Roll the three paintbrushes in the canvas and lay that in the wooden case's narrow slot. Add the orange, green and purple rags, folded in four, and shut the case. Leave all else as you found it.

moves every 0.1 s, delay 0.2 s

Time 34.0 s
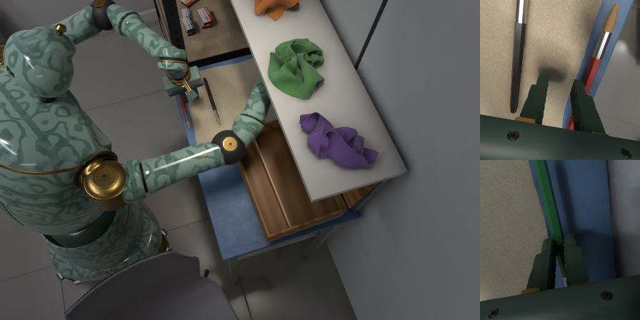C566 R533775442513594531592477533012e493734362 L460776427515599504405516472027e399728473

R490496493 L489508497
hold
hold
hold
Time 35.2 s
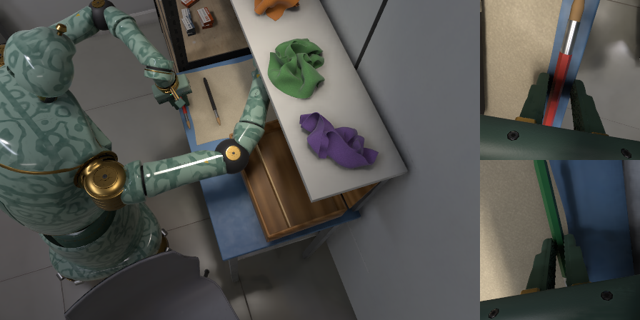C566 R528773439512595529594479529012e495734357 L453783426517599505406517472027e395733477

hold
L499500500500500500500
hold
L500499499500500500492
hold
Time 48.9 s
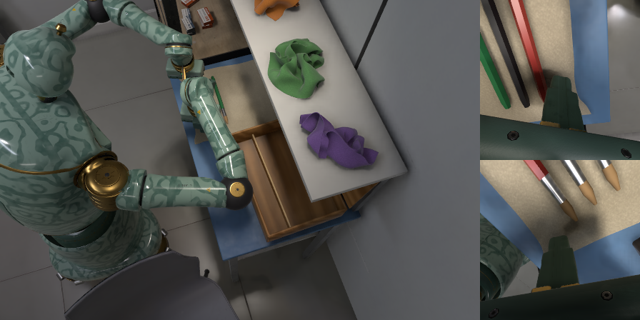C566 R472778400500600500599500487000e497739334 L460779440505600501401504513000e396725477

hold
hold
R500500499
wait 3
R504495501499500503500 L504496501501500497500
R508491503498500506500 L508491502502500494500
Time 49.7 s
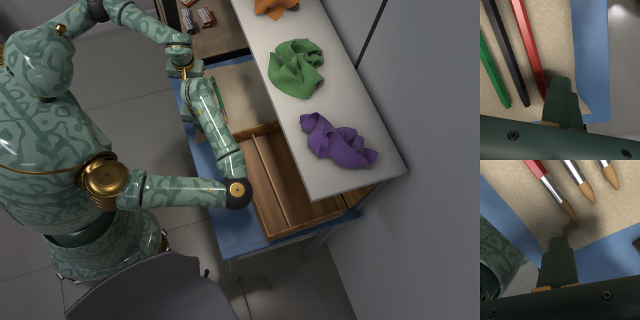C566 R472779400500600500599500487000e497739334 L460779440505600501401504513000e396725477

R511489504498500507500 L511489502502500492500
R511489504498500507500 L511490502502500493500
R513491505498500507500 L512492503502499492500
R515494505498500507500 L515493504503499491500e500504501
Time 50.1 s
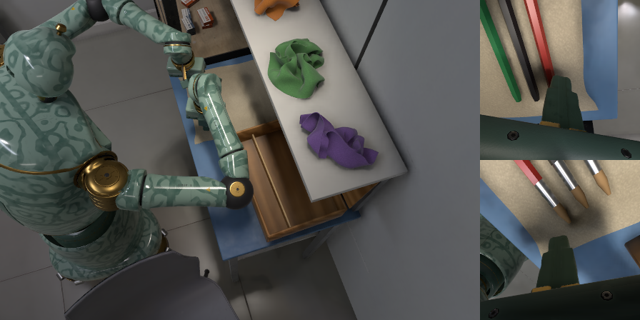C566 R475776401494600498599506487000e497738334 L463776441511599503401511513000e395724477

R516496505498499508500 L516495504503499491500
R516496505498499508500 L516496504503499491500
R515497504498499508500 L515497504502499491500
R514500504497499507500 L513499504502500491500
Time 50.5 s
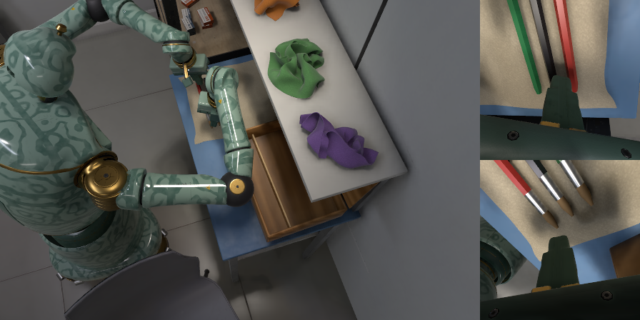C566 R481773403483598495598517488000e497736336 L469774443523597507403522512000e395724477

R514502504497499507500 L513501504502499491500
R513502504498500507500 L513502504502499492500
R508501502499500505500 L508501502
L503499500501500498500
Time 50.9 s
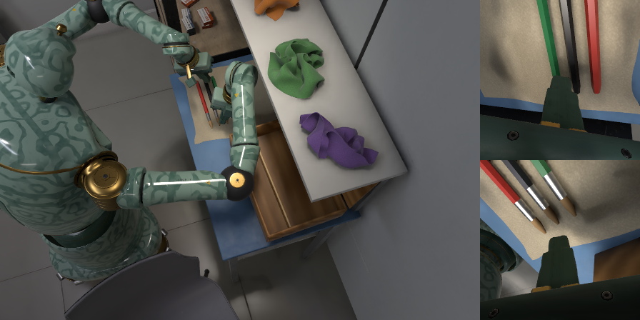C566 R487773405471595491595527488000e498734339 L475773444535593510407534512000e395726477

hold
L499499499
R497499500501500499515 L497500499500500501515
R486498498502500494500 L486500496498500506500
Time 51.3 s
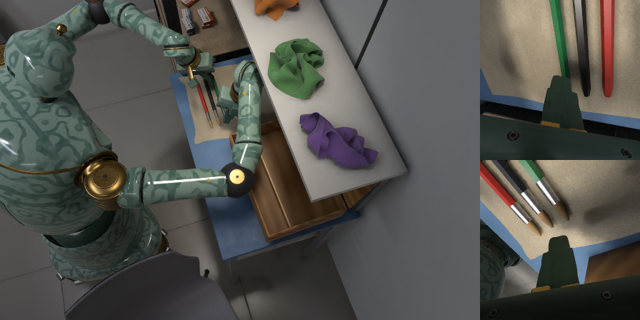C566 R489773405467594490594532488000e497734340 L477773445539591512408538512000e395727477

R473498497503500489527 L475499492496500512518
R466497496504500486500 L469498490495500516500
R467498496505499487507 L469499490495500516507
R471503498504498489500 L472503491495499515500
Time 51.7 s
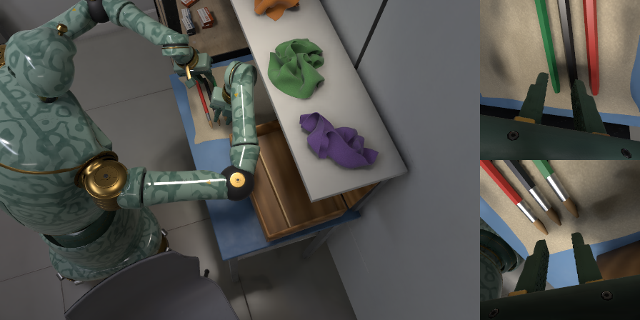C566 R484773405475596492596524489030e498735338 L472774443531595509405530511030e395726478

R474508500503498491507 L476508493496498513507
R476511502503498491500 L478510493496497512500
R478511502503497492500e498510510 L480510494496498511500
R486511501502498495500 L487510496498499507500
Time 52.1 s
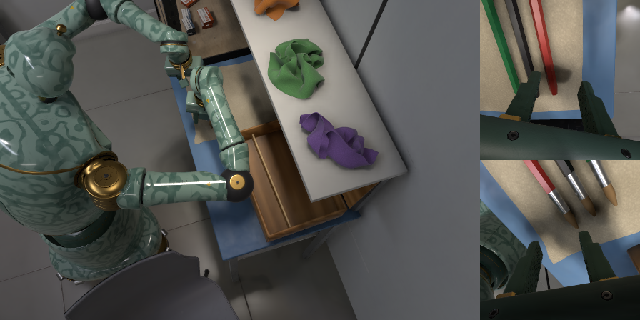C566 R472774404492600497599508491044e497737339 L461775440511599503401510509044e395723478

R494511500 L495511498499499503500
R499512500 L500512499
R500511501500500500504 L501512500500500500503
R503507502 L503507501
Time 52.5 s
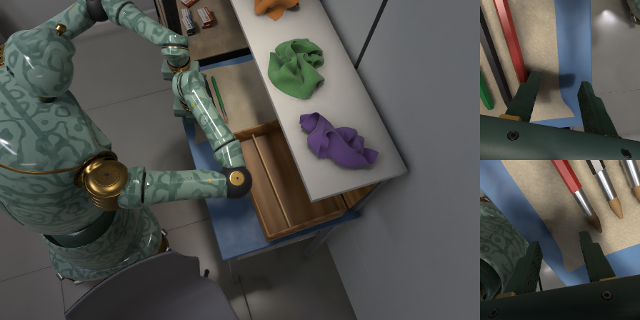C566 R466779405500600500600500494044e497740341 L455779438500600500400500506044e395725478

R505502502500500500504 L505502501500500500505
R507500501 L507499502
R507499502500500500504 L507499502500500500503e504503496
R507499502 L507499502
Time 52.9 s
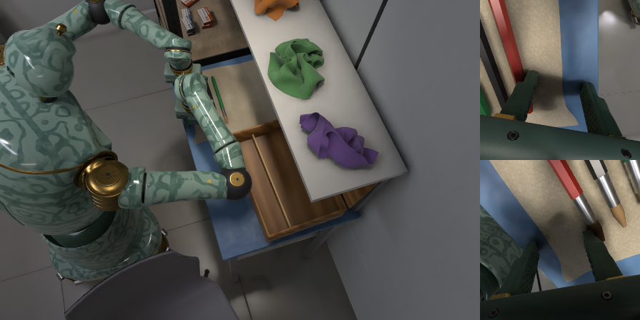C566 R467782406500600500600500494052e496742341 L457783439500600500400500506050e396727477

R507499502500500500504 L507500502500500499503
R507500502 L508499502
R506500502 L507499502
R504499502 L504499502
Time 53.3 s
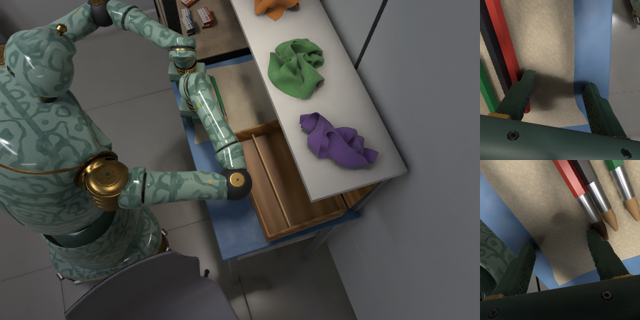C566 R470782406500600500600500494060e497741341 L460783440500600499400500506056e397728475

hold
hold
hold
hold
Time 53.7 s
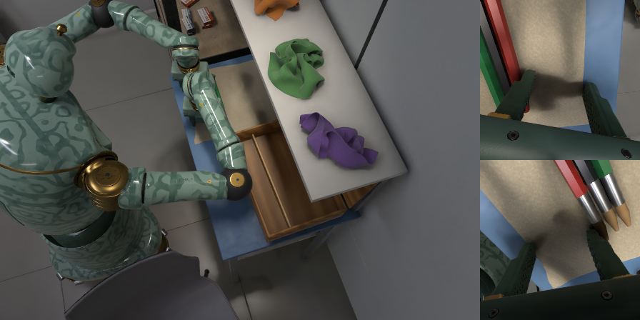C566 R472782407500600500600500494060e497741341 L462783440500600500400500506056e398728474

R501500499500500500492 L502500500500500500490
R502500499 L504501500
R502501499 L504502499
R501502500 L501502499
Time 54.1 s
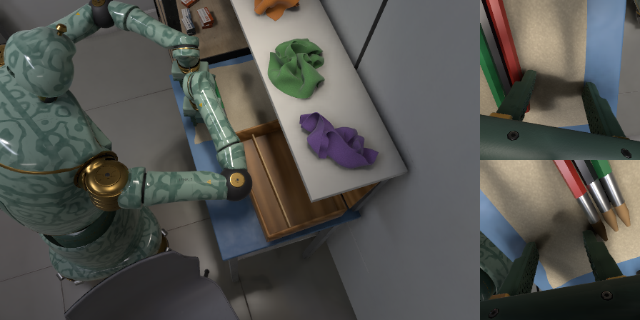C566 R472783407500600500600500494052e497741341 L463783441500600500400500506046e398728474

R500503500 L500502500
R499502500 L499502500
hold
hold
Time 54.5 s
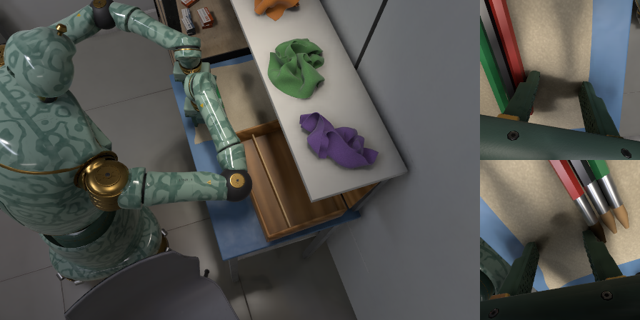C566 R473783407500600500600500494052e497742340 L463784440500600500400500506046e399728473

R499501499500500500490 L500502500500500500493
R499501499500500500490
R500501500
hold
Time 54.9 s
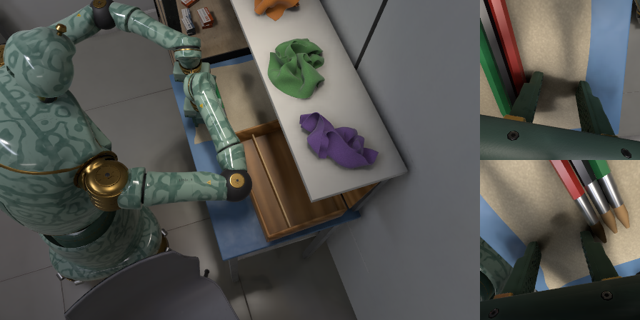C566 R473783407500600500600500494042e497742340 L463784440500600500400500506039e399728473

R500501500500500500503
R500501500500500500493 L500501500500500500490
R500501500500500500490 L500501500500500500490
L500501500500500500504
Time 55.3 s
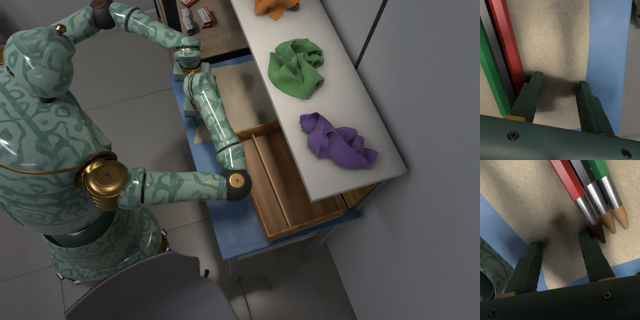C566 R473783407500600500600500494045e497742340 L463784440500600500400500506030e399728473

R500501499500500500504
R500501499500500500495 L499501500500500499490
L499501500500500499490
R500501500 L500501500500500500503
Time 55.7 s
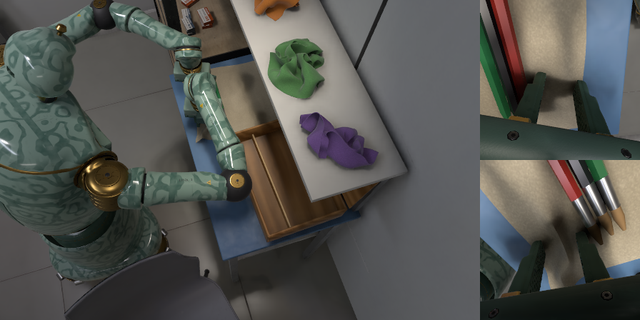C566 R473783407500600500600500494037e497742340 L463784440500600500400500506031e399728473

hold
hold
hold
R500501500500500500490 L500501500500500500490
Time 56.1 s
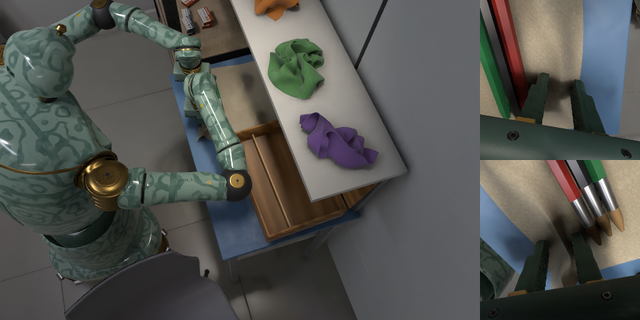C566 R473783407500600500600500494028e497742340 L463784440500600500400500506027e399728473

R501501500500500500490 L500501500500500500490
hold
R500501500500500500504 L500501500500500499503
hold
L499501500500500500500
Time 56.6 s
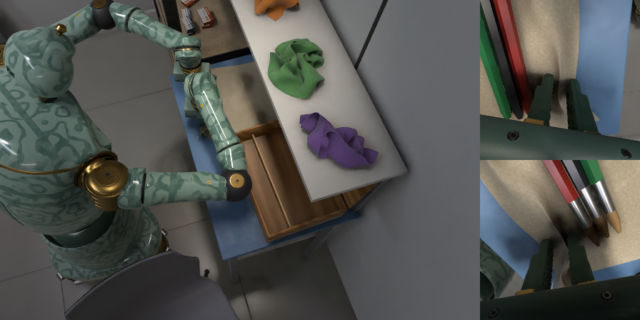C566 R473783407500600500600500494018e497742340 L463784440500600500400500506017e399728473

R500501499
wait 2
R500501500500500500490 L499501500500500500490
R500501500500500500490 L499501500500500500490
hold
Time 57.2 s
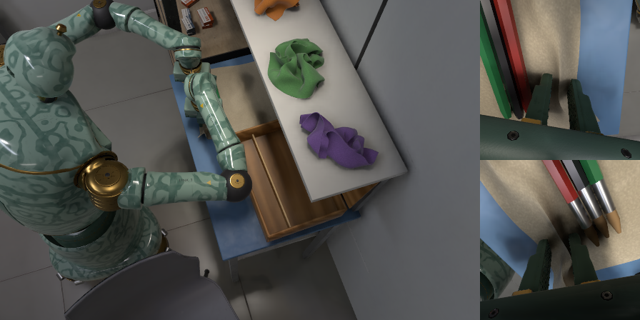C566 R473783407500600500600500494022e497742340 L463784440500600500400500506020e399728473

L500501500500500500504
R500501500499500500495 L500501500500500500497
hold
R500501499500500500503
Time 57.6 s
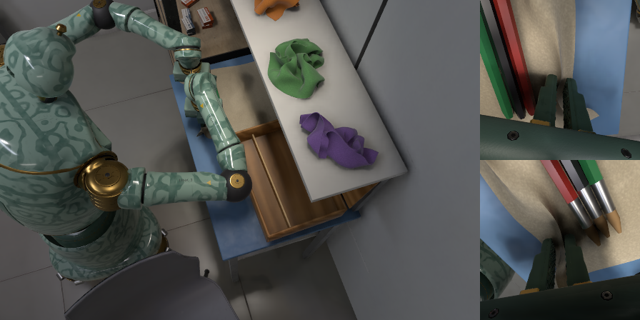C566 R473783407500600500600500494013e497742340 L463784440500600500400500506010e399728473

R500501499 L500501500500500500505
R500501500500500500495 L500501500500500500495
R500501500
L499501500
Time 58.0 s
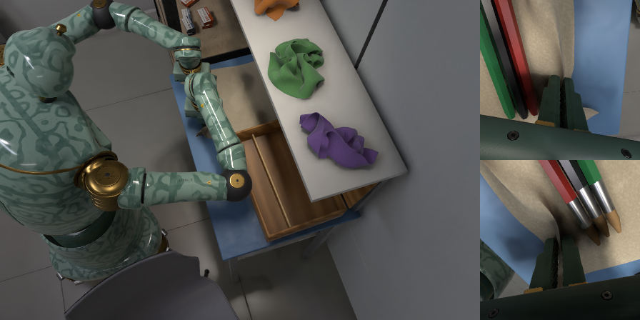C566 R473783407500600500600500494007e497741340 L463784440500600500400500506005e399728473

hold
hold
hold
hold
